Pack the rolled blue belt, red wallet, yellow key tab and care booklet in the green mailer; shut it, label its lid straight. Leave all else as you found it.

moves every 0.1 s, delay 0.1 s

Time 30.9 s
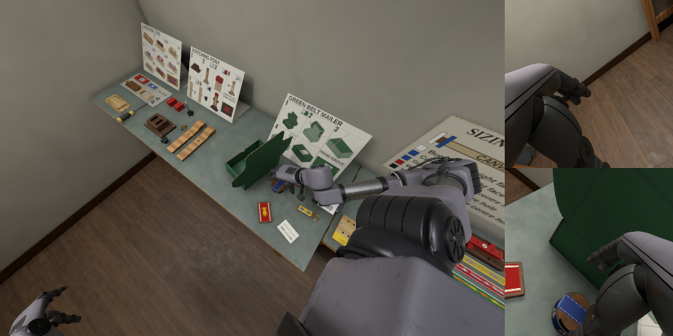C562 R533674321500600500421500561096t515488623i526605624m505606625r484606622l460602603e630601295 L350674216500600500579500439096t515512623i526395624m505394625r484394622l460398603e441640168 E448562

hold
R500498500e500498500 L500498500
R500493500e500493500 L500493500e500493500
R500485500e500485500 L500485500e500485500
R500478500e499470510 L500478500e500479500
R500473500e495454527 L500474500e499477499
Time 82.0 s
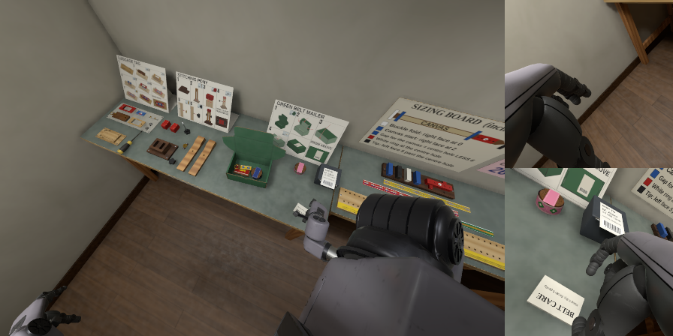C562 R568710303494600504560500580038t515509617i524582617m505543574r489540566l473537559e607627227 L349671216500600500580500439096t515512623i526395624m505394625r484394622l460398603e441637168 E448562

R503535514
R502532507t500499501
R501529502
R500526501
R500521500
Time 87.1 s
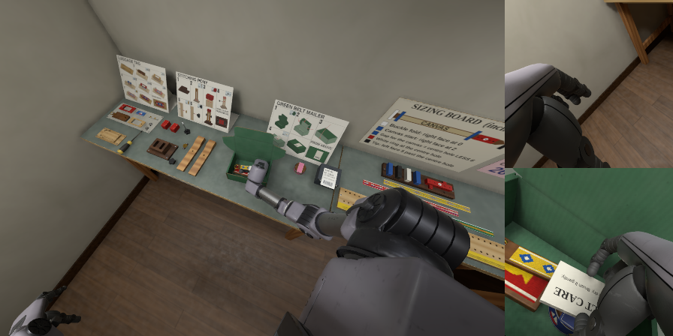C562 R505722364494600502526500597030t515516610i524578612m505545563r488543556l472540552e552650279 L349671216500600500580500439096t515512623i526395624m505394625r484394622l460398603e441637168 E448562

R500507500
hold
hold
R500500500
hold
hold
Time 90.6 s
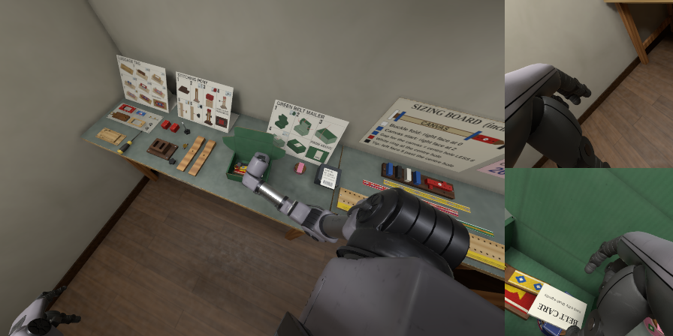C562 R504700362493600502526500597055t515501622i525594625m505547595r489538580l474535565e557650277 L349671216500600500580500439096t515512623i526395624m505394625r484394622l460398603e441637168 E448562

Rt500487500m500553531r496559543l490554543
Rt500492499i501505499m500542511r496554521l488560523
Rm500523501r497531503
Rm500510499r499514498l497516496
Rr499508499l498507497
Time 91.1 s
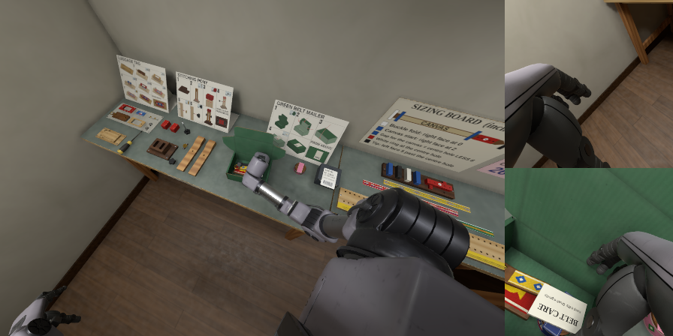C562 R504700362493600502526500597096t515488623i526605624m505604625r485599623l462595607e557650277 L349671216500600500580500439096t515512623i526395624m505394625r484394622l460398603e441637168 E448562

Rl499506497
hold
E502500
E518500
E548500
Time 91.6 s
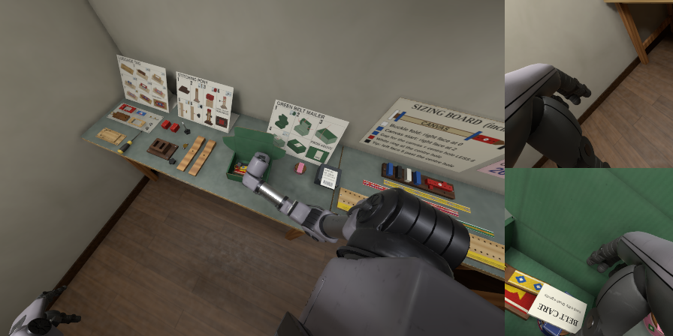C562 R504700362493600502526500596096t515488623i526605624m505606625r484606622l460601604e557650277 L349671216500600500580500439096t515512623i526395624m505394625r484394622l460398603e441637168 E448562

E582500
E610500
E620500
E613500
E587500
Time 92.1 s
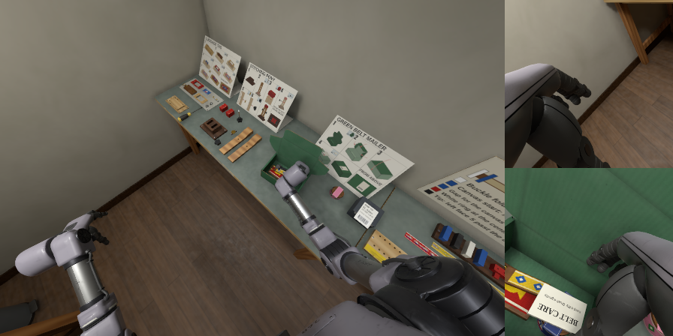C562 R556700350495600505563500578096t515488623i526605624m505606625r484606622l460601604e570651250 L355671278500600500549500413096t515512623i526395624m505394625r484394622l460398603e420637198 E478562

hold
hold
hold
hold
hold
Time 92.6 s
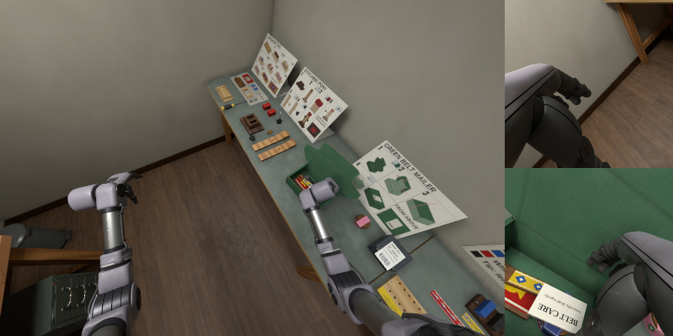C562 R584702329496600506583500556096t515488623i526605624m505606625r484606622l460601604e568653229 L371674319500600500521500402096t515512623i526395624m505394625r484394622l460398603e410639223 E488562

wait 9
B500503496
B502511485
B504521471
B506532457
B508540446
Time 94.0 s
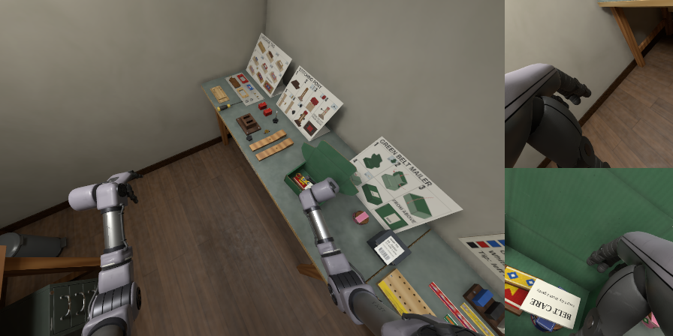C562 R587703327496600506584500554096t515488623i526605624m505606625r484606622l460601604e570654229 L374675322500600500518500402096t515512623i526395624m505394625r484394622l460398603e411640224 E488562

B510547436
B511552429
B513557422
B513558422
B513557422
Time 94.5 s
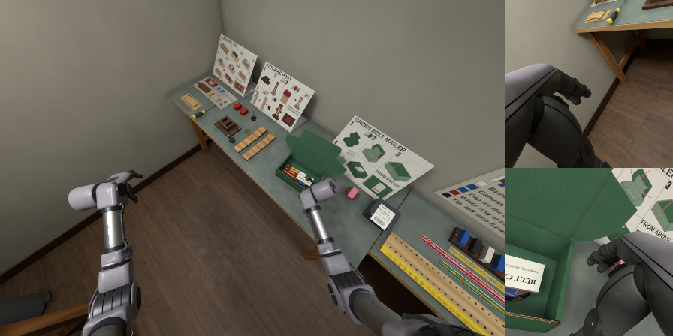C563 R587703320496600506586500550096t515488623i526605624m505606625r484606622l460601604e564653222 L374674325500600500514500401096t515512623i526395624m505394625r484394622l460398603e406640227 E488562

B512555425
B512552428
B510546437
B508538448
B506530459
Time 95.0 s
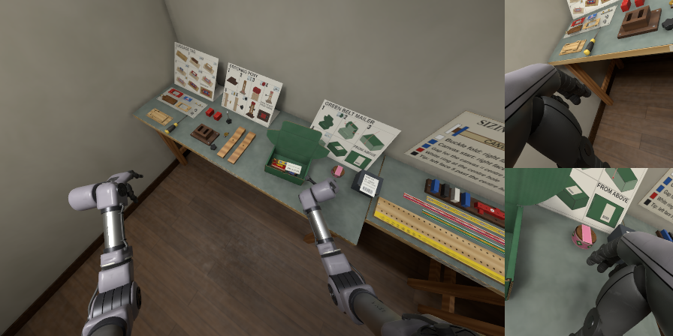C562 R584705322496600506585500553096t515488623i526605624m505606625r484606622l460601604e565656223 L371676320500600500517500401096t515512623i526395624m505394625r484394622l460398603e406642223 E488562

B504521471
B501510486
B503503493
B511500490
B522502479
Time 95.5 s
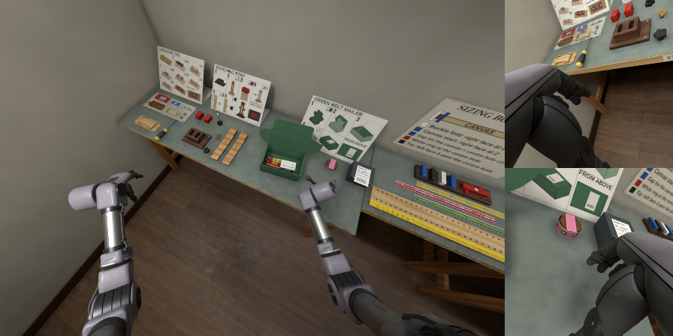C562 R591701328496600506583500556096t515488623i526605624m505606625r484606622l460601604e574651229 L378672319500600500520500402096t515512623i526395624m505394625r484394622l460398603e415637223 E488562

R499499503 B533503469
B543504459
B551505451
B559505443
B564505439
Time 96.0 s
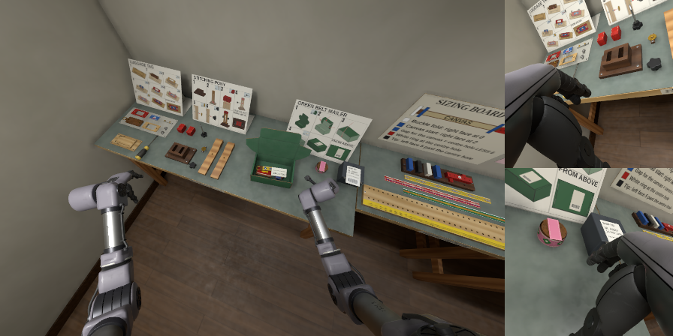C562 R589701327496600506584500554096t515488623i526605624m505606625r484606622l460601604e571652227 L376672323500600500518500402096t515512623i526395624m505394625r484394622l460398603e412638222 E488562

B568505435
B571505432
B570504433
B569504434
B567504435
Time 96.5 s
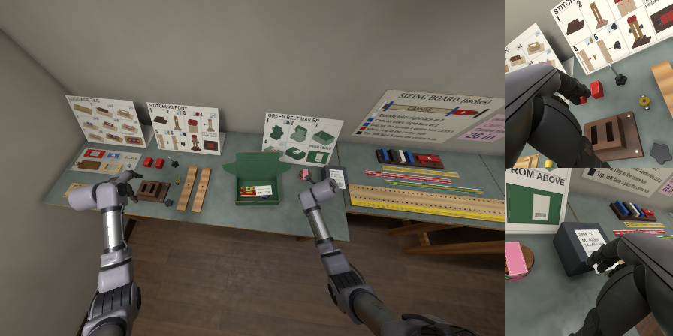C561 R590699331496600506586500552096t515488623i526605624m505606625r484606622l460601604e569650234 L377670333500600500516500401096t515512623i526395624m505394625r484394622l460398603e410636236 E488562

B561504441
B555504447
B547504455
B539504462
B529503472
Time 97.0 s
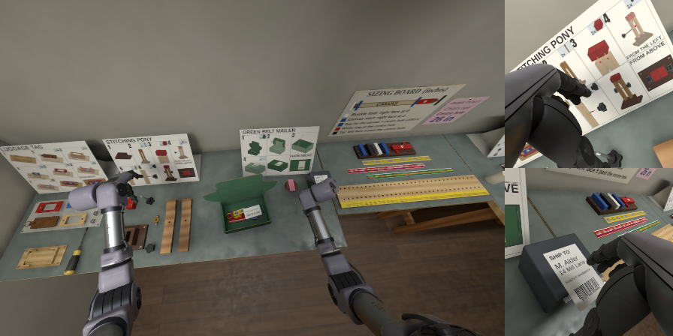C562 R591703333496600506583500556096t515488623i526605624m505606625r484606622l460601604e575654232 L378674324500600500520500402096t515512623i526395624m505394625r484394622l460398603e416640225 E488562

B519502482
B508501493
hold
hold
hold
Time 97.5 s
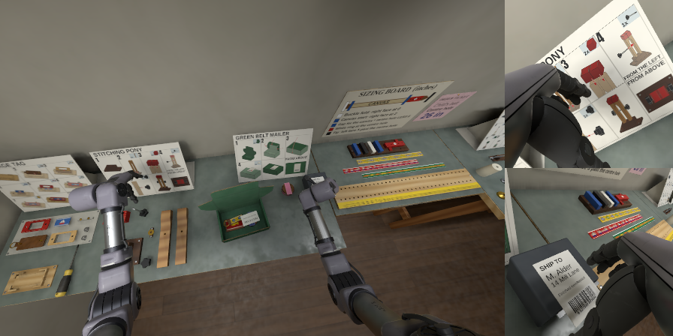C561 R585701329496600506582500557096t515488623i526605624m505606625r484606622l460601604e570651230 L373672318500600500521500402096t515512623i526395624m505394625r484394622l460398603e412638223 E488562

hold
hold
hold
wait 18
R495497489497493502500t500507501i499494501m500497500r500498500l500499501 L503501496502503501500t500499501i500501501m500502500r500502500l500501501
R488494479494485504500t500511501i499491501m500494500r500495500l501496502 L507502491504507502500t500495501i500505501m500505500r500505500l501504502
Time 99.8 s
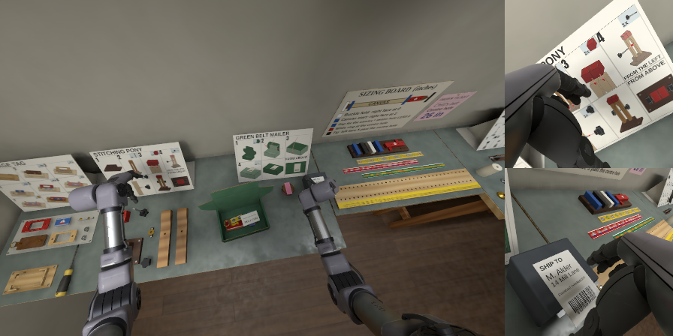C561 R585701329496600506582500557096t515488623i526605624m505606625r484606622l460601604e570651230 L373672319500600500521500402096t515512623i526395624m505394625r484394622l460398603e412638223 E488562

R480490472491478508500t500513502i499489501m500491501r501492500l501494503 L511505484506512504500t500492501i499508501m500508500r501508500l501506503
R471485475490475511500t500512500i499490500m500490500r501490500l502493503 L513505482507515505500t500490501i499509500m500510500r501510500l502507503
R462477490491476514500t500511500i499490500m500489500r501490500l501493503 L515505480509517505500t500490500i500506499m500511500r501511500l501506503
R458475505494479515500t500511500i499490500m500489500r501490500l502493503 L515505479510518505500t500489500m500511500r501511500l501506502
R460475515500477512500t500511500i499489500m500489500r501490500l502492502 L516505479510519505500t500489500i500504499m500511500r501510500l501507502
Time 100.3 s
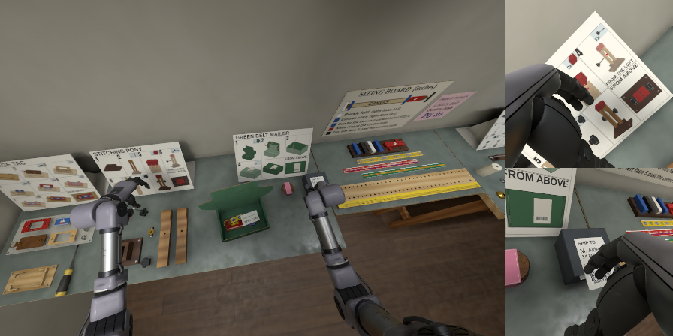C561 R568691320478597486549523584065t515508624i524586625m505590625r485591622l463591608e573652225 L379674309493598516493515401073t515497624i525408626m505409625r485409622l462408608e408641203 E488562

R468481513506473507500t500511500i499489500m500489500r501489500l502491501 L517505479509518505500t500489500i499507499m500511500r501510500l502508502
R478487507511470502500t500511500i499489500m500489500r501489500l502490500 L517506478509518505500t500489500i499509500m500511500r501511500l502509501
R486493503514470499500t500508500i500495500m500489500r501489500l502491500 L518506479510519505500t500490500i499510500m500511500r501511500l502510500
R491496500516471497500t500502500i500495500m500495500r501490500l502490500 L519505480510519505500t500490500i499510500m500510500r501510500l502510500
R493497500516472497500t500502500i500497500m500495500r500495500l501495500 L520504482510518505500t500493500i499511500m500505500r500505500l502509500
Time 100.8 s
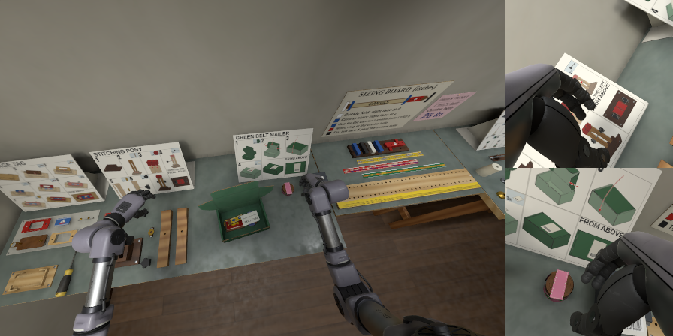C561 R558685323481598491506510599037t515522624i523574625m505575625r487576622l466577609e574652225 L388676300491594533463527411045t515483625i524420626m505425625r487424622l465421609e404638187 E488562

R494497499517471496500m500499500r500496499l501496500 L522504484510518505500t500498500i500505500m500503500r500504500l501505500
R495498499517471496500t501512497i499493498m500496499 L524503485509519505500t500498500i500505500l501503500
R495498499517471497500t500501500i500499500m500498500r500499500 L526502487509519505500t500495499m500503499r500501500
R495498500516471497500t500505499i500497499l500499500 L528501489509518505500t500499500i500502500m500501500l500501500
R496498499516471497500t500495502i500503501 L532501491510518505500t500497500i500502500m500501500
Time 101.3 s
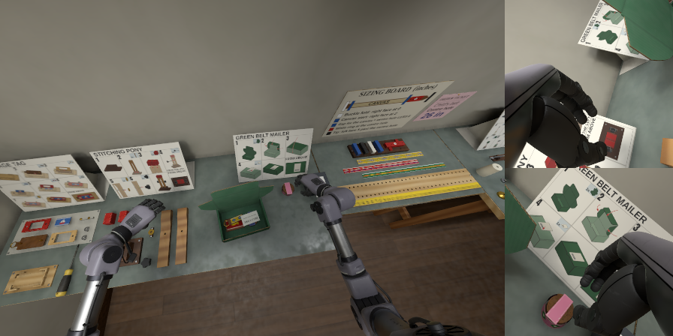C561 R555684324487598512455483588027t515527623i522568625m505571625r487571622l467572610e584650218 L400677293495586551434535434031t515476624i523429625m505430625r487429622l467428609e400633176 E488562

R496498499516471497500t500497501 L533500493510519505500t500501500i500501500m500499500
R496499499516471497500 L532500495509519505500
R496499500516471496500 L529500498509519505500
R497499500516471496500 L525500500509518505500
R497498500516471497500 L521501501509518505500
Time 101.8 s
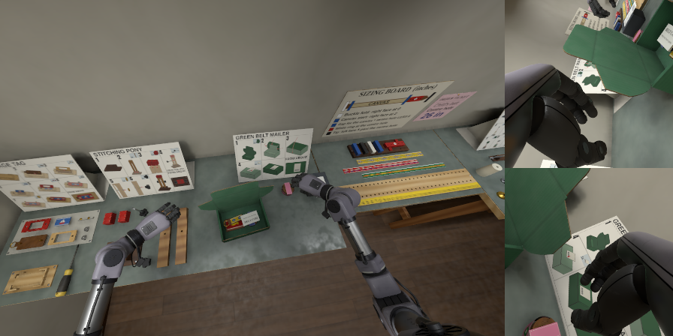C561 R552683324483593533417468546031t515524625i523570625m505570625r487571622l467571610e597644219 L417677291506576565413536465031t515476624i523430625m505429625r487429622l467429609e402634174 E488562

R497498500516471497500 L517502502509519506500
R497499501516471497500 L514502503509519506500
R497499501516471497500 L512502504509519505500
R497498501515471496500 L511503504509518505500
R496498501515471496500 L509503505509518505500
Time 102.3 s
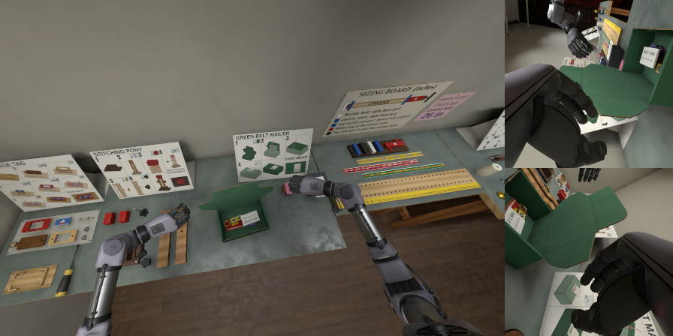C561 R550682324468583546406469489031t515524625i523570625m505570625r487571622l467571610e605640228 L425678292521566572404529502031t515476624i523430625m505429625r487429622l467429609e405638181 E488562

R495499501516471497500 L507503506509518506500
R492500502516471498500 L505503507509518506500
R489500502516470499500 L504504506509518506500
R485499504515471501500 L503503507509518506500
R481500504515472503500 L503503507509518506500
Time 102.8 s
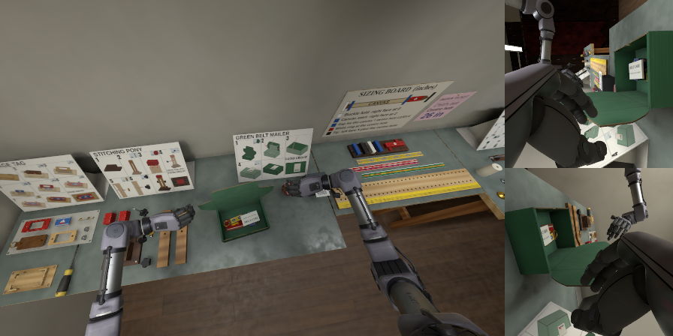C561 R544681325443569545428486432031t515524625i523570625m505570625r487571622l467571610e597641243 L430679296540555573409514540031t515476624i523430625m505429625r487429622l467429609e409642196 E488562

R476501505515472506500 L503503507508517505500
R473501505515473507500 L503503506507516505500
R474501505512477507500 L503502505506513504500
R480501504509483505500 L502501504504509503500
R489501502504490503500 L501501502
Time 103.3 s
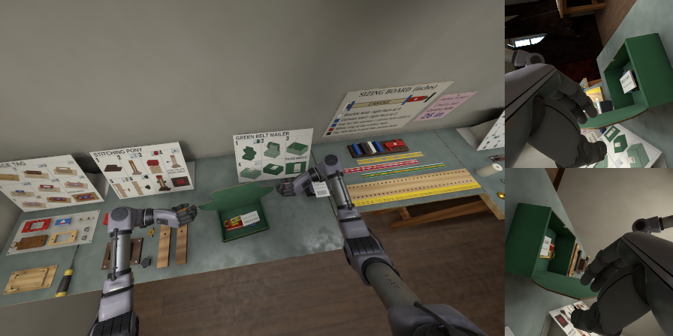C561 R532680326421552532462498408031t515524625i523570625m505570625r487571622l467571610e583641255 L432680298554550568421502561031t515476624i523430625m505429625r487429622l467429609e413643207 E488562

hold
R500500500500500500500 L501500500500500500500
hold
hold
R494505499t500502500i500498500m500498500r500498500l500499500 L509504503t500499500i500502500m500501500r500502500l500502500
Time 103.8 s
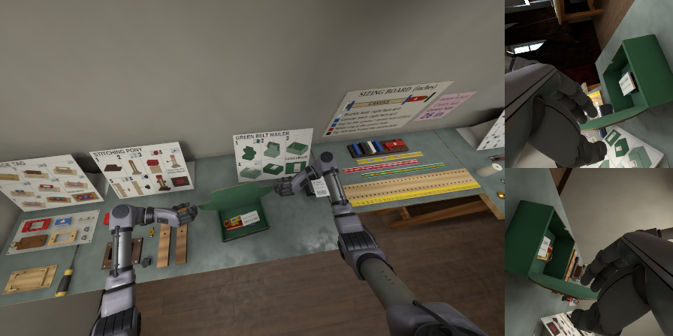C561 R530680326418550528467500406031t515524625i523570625m505570625r487571622l467571610e579641258 L432680299555550567422500563031t515476624i523430625m505429625r487429622l467429609e413643209 E488562

R487511497500499500500t500503500i500499500m500499500r500497500l501497500 L519509505t499500500i500501500m500499500r500503500l501503500
R483513496t501510498i500495499m500498499 L523512506t500493499i500504499m500501500
R483511496t500501500i500499500m500499500 L522512505t500499500i500501500l500501500
R483510495i500499500m500498500 L520511505m500500501
R486509496 L517510504t501493498i500505499m500502499
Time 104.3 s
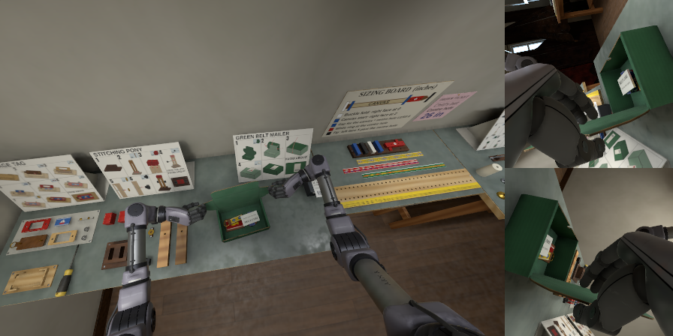C561 R522686325418550528468500405024t515528624i522567625m505568625r487568622l467568610e573642258 L442686301555550567422500563027t515474624i522433625m505430625r487432622l467431609e423646211 E488562

R491506497m500499500 L510506503t500501500i500500501m500501500
Lt500499500i500501500
Lt500495499i500502499m500502500
Lt500502501i500499500m500502501
Rt500502500i500499500m500499500r500498500l500498500 Lt500502501i500501500m500501500r500502500l500502500
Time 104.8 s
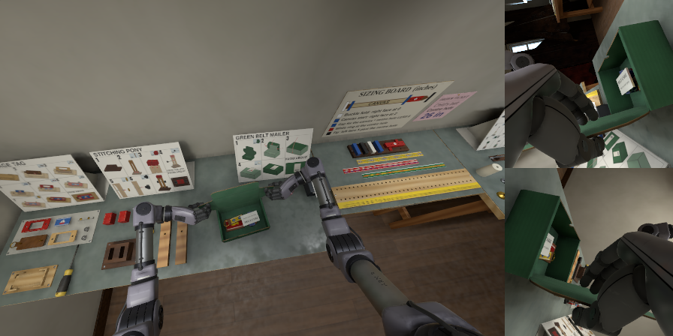C561 R520687324418550528468500405026t515527624i522567625m505567625r487568622l467568610e571643257 L445687302555550567422500563020t515469623i522436625m505432625r487432622l467431609e425647212 E488562

Rt500505500i500496500m500496500r500495500l501495500 Lt500501501i500503500m500503500r500505500l501505500
Rt500505500i500496500m500496500r500495500l501495500 Lt500497500i500505500m500505500
Rt500505500i500495500m500495500r500495500l501494500 Lt500496500r500505500l501505500
Rt500505500i500495500m500495500r500494500l501494500 Lt500496500i500504500m500505500r500505500l501505500
Rt500505500i500495500m500495500r500494500l501494500 Li500504500m500505500r500505500l501505500
Rt500499500i500495500m500495500r500499500l501494500 Lt500502500i500504500m500505500r500500499l501505500
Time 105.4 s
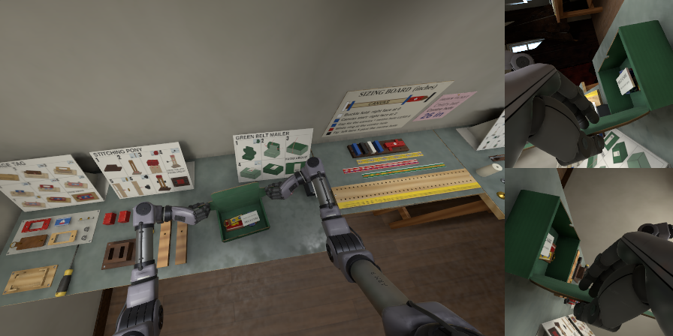C561 R520687324418550528468500405013t515533625i522561625m505560625r488561622l469560610e571643257 L445687302555550567422500563014t515468624i522441625m505439625r488439622l469439609e425647212 E488562

Ri500495500m500495500l501494500 Li500504500m500505500l501505500
Ri500495500m500495500r500501499l501495500 Li500505500m500505500l501505500
Ri500495500m500501500 Li500505500m500503500l501505500
Rt500503499i500497500m500499499r500499500l500498500 Lt500499500m500501499r500499501l501504500
Rt501510498i500498499m500498499r500499500 Lt500492499i500502499m500502499l501503500
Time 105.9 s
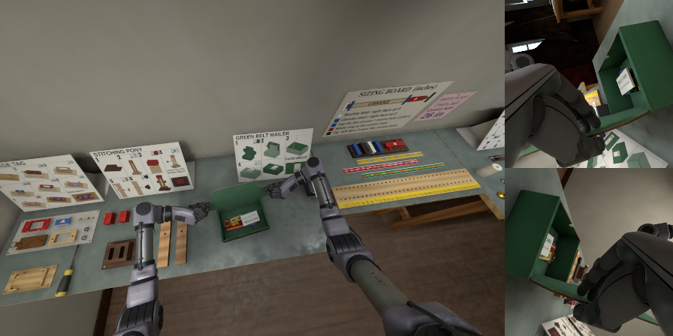C561 R520687324418550528468500405009t515531625i521553626m505557626r488561622l471553610e571643257 L445687302555550567422500563011t515471624i521447625m505444626r488438621l471446610e425647212 E488562

Rt501515495i500495497m500495498r500498499 Lt501485497i500504498m500504498r500501500
Rt502518494i499493496m500494497r500497499 Lt502482495i500506497m500506498r500503499
R500500500500501500500t501513496m500493497r500498499 L500500500500498500500t501487496i499507497m500507497
R500500495500506500500i499492497m500492497l500499500 L503500496500494501500t501489496i499510496m500509496l500502500
R501500489500511499500t501509497 L505500490500489501500t501492497i499509496
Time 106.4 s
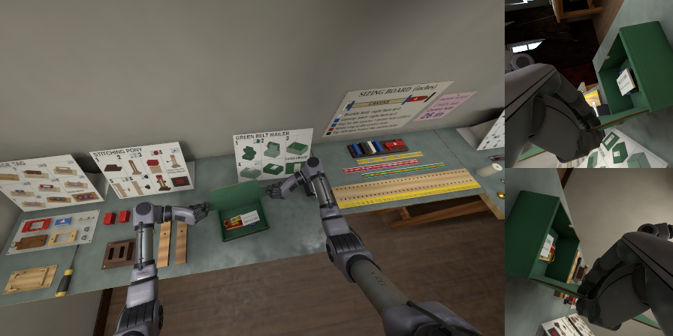C561 R520687324418550528467500406001t515538623i521553624m505556625r488558621l471552610e572644255 L445687302554550568421500562002t515463623i521448625m505444626r488440621l471449610e426647210 E488562

R501500484500514500500t501508498i500494498m500493497 L508501486500486500500t501493498i499508497m500507497
R499500484500515500500t501510497 L509500487500485500500t501490497m500507497
R497500485500516500500t501513496i500494498 L511500489500485500500t501487496
R495500486500515500500i500495498 L512500490501485499500
R493500486500515501500i500494497m500493497l500499500 L514500492501485499500t502486496l500501500
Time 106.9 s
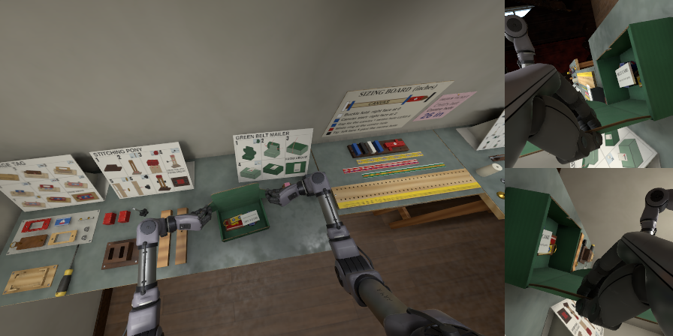C561 R520687317428551548445500417001t515537624i521551624m505555625r488558621l471551610e578649235 L448687297535551579409500541000t515465623i521451624m505447625r488440621l471450610e431650192 E488562

R491500487501514501500t501514495 L514500493500486500500
R491500489501514501500 L514500495500486500500
R491500491500513500500 L513500497501486500500
R490500492500515500500 L513500499501484500500i499507497m500503499
R490500493500518500500 L513500499500482500500
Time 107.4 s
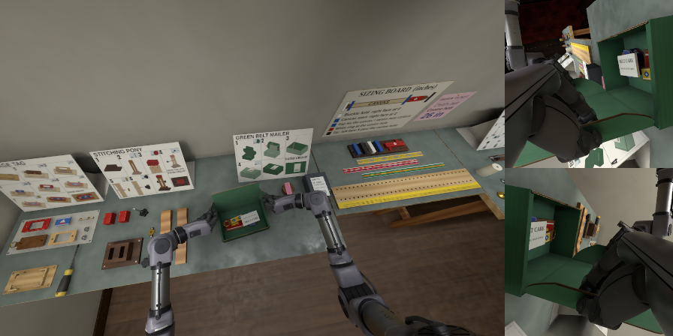C561 R517687312442551564426500433000t515538623i521551624m505552624r488558621l471550610e574652219 L454687294514550585401500516000t515464624i521450624m505449624r488440621l472451610e446652181 E488562

R490500493500519500500 L512500499500481500500
R490500495501519500500 L511500500500482500500
R493500497501512500500 L507500501500488500500
hold
Rt502510497i500495499m500497499 Lt501490496i499507497m500502499
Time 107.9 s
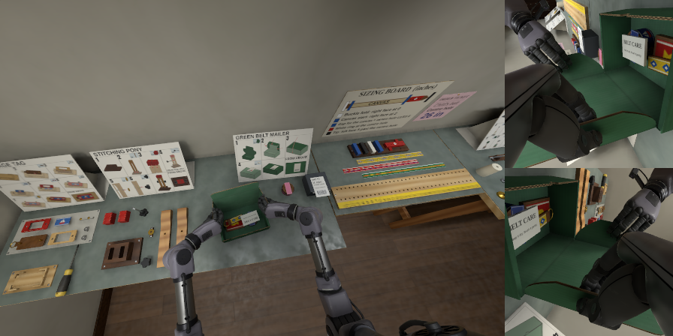C561 R514687310461550577411500455000t515538623i521551624m505552624r488558621l471550610e564652206 L457687294491550586401500490000t515463624i521450624m505449625r488440621l472451610e464650176 E488562

Rt501509498r500501501 Lt501488496i499508497m500503499
Lt501487496
Rt501507498i500496499m500498499 L501501500500501500500t501490497i500506498m500502499
R501500501500496500500t500503499i500499500m500499500r500499499 L499501499500504500500t500497499i500502499m500500499
R504500503500492500500t500500499i500501500m500501500r500499499 L497501499500509500500t501500500i500499500m500499500
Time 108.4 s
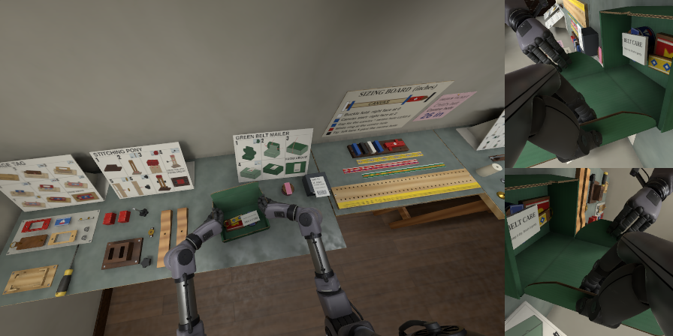C561 R513687310462550578410500456000t515537624i521551625m505552625r488559622l471550610e563652206 L458687294491550586401500489000t515464624i521450625m505449625r488440621l472451610e464650177 E488562

R507500506500486500500r500500499l500501500 L493501500500515501500t500501500m500499500r500499500l500499500
R508500507500481500500t500500499i500502500m500502500r500502500l500502500 L490501501500519500500i500499500m500498501r500498500l500498500
R509500508500480500500i500502500m500502500 L487500502500520500500t500500499i500498500m500498500
R509500509500482501500t500498500i500504500m500504500r500504500l499504500 L487500503500518500500t500502499i500496500m500496500r500496500l499496500
R508500508499486500500t500493500i501509500m500509500r499507500l498510501 L489500503500514500500t500507500i501490500m500491500r499493500l499494500
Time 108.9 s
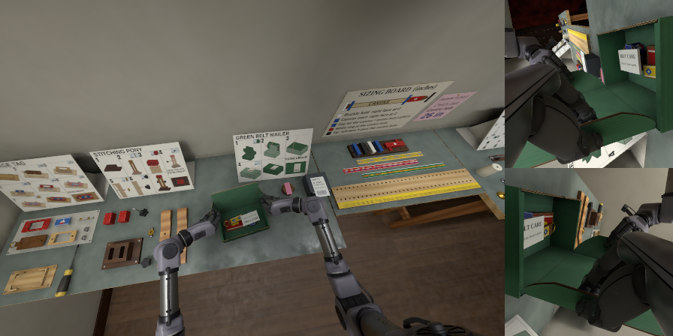C561 R516687312442550564426501432004t515535623i521553625m505554625r488560621l471552610e576651223 L454688294516550585402499518004t515467624i521448625m505447625r488438621l471450610e441652183 E488562

R507499506500490500500t500488500i501513500m500512500r499510501l498512500 L492499502500510499500t500512500i501486500m500488500r499490501l497485501
R509497502500493500500t501484500i501514500m500513500r499511501l497513500 L491497497500507500500t500516500i501485501m500488500r499489501l497485500
R513494498500495500500t500487501i501514501m500512501r499512501l497514499 L490494492500504500500i501486501m500487501r499488500l496483500
R517491496499497500500t500490501i501512501m500512501r499512500l498511500 L488491487500503500500t500510501i501487501m500487501r499488500l498488500
R519489494498498500500t500491500i501512500m500511500r499512500l497512500 L487488485499503499500t500509501i501488500m500487500r499489500l497488500
